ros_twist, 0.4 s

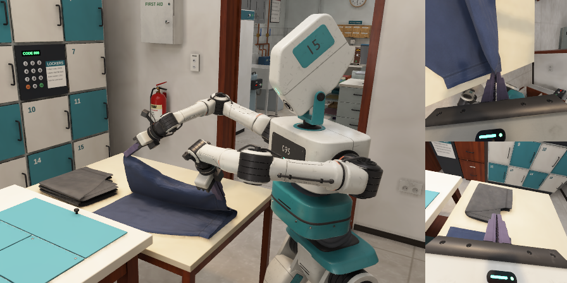R 578 -521 205, 52 -58 -62, -75 -67 0, 3. L 291 -198 118, -44 -36 -82, -64 -51 57, 4. Base. Camera 788 1033 725, -34 -90 -29, -94 34 3

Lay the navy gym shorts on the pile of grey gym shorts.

right_twist: {linear: {x: 0.084, y: 0.067, z: -0.093}, angular: {x: 0.06, y: 0.05, z: -0.01}}
right_gripper: {position: 0.000}
left_twist: {linear: {x: 0.040, y: 0.035, z: -0.046}, angular: {x: -0.04, y: 0.05, z: 0.00}}
left_gripper: {position: 0.000}
cmd_vel: {linear: {x: 0.000, y: 0.000}, angular: {z: 0.000}}
